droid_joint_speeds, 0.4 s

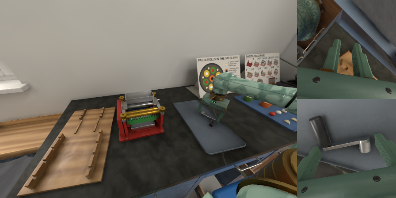R joints 97 97 -91 104 122 -105 114, 356 -552 950, 0 -1 -100, 96 27 0, 94. L joints 126 74 -102 122 146 -122 16, 389 342 1060, 0 1 -100, 97 26 0, 22. Torso joints 296. Base. Head -29 34. Camera 160 -44 1349, 72 -41 -57, -49 -87 0

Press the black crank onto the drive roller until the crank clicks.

[-0.03, -0.01, -0.03, -0.01, -0.04, 0.07, -0.03, 0.14, 0.00, 0.00, 0.00, 0.00, 0.00, 0.00, 0.00, 0.80, 0.000, 0.000, 0.000, 0.000, 0.00, 0.00]
